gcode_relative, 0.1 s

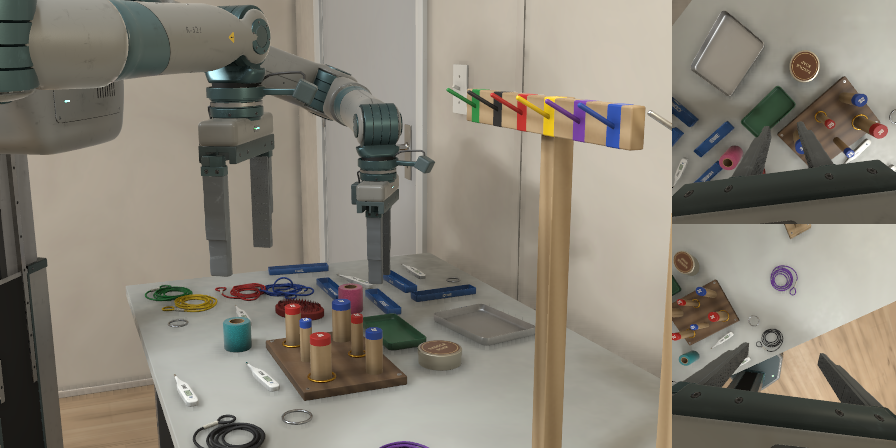R 468 -232 1061, 0 0 -100, 0 -100 0, 128. L 540 217 912, 0 0 -100, 0 -100 0, 49. Base. Camera 851 -1173 1317, -26 94 -22, 96 26 -2

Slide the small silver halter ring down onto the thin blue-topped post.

T2 G91 G1 X3.9 Y22.8 Z0.3
